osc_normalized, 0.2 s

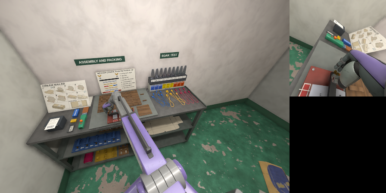R 755 -64 887, 0 0 -100, 72 70 0, 17, tips 15 31 122, 21 63 123, 4 64 123, -12 65 119, -28 67 108. Base. Camera 21 114 1618, 59 -52 -62, -66 -75 0

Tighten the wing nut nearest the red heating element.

[0.002, -0.003, -0.015, 0.000, 0.000, 0.000, 0.70, -0.003, 0.010, -0.009, 0.000, -0.003, 0.000, 0.000, 0.006, 0.000, 0.000, 0.000, 0.000, 0.000, -0.012, 0.000, 0.000, 0.000, 0.000]
